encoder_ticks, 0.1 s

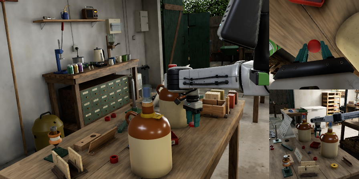R joints 34 83 102 58 -90 -76 46, 574 -553 63, 0 0 -100, 67 -75 0, 44. Torso joints 380. Base. Camera 564 640 551, 24 -94 -24, -97 -23 -8
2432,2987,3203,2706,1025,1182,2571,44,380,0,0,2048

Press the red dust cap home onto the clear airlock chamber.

2414,3034,3187,2736,997,1143,2567,33,383,0,0,2048
